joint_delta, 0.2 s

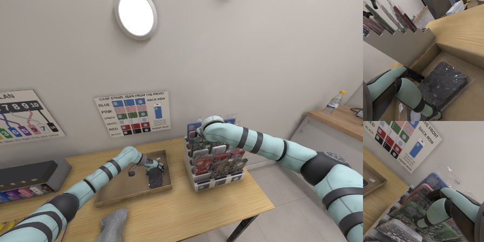R joints 73 36 -63 97 69 -88 88, 541 -29 247, 7 3 -100, 97 23 7, 24, tips 15 22 104, 20 65 105, 5 53 104. L joints 34 37 -33 70 100 -70 -40, 500 212 20, 0 -2 -100, -36 93 -2, 76, tips 13 5 104, 18 -84 106, 4 -84 105. Torso joints 326. Base. Head 6 32. Camera 103 8 675, 82 9 -57, 11 -99 -1

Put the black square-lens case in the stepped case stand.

R510496504480516504478552t502471497i501504500m501540496 L502497501491503499493485t501490502i500506502m500505500 B500500500 E500501
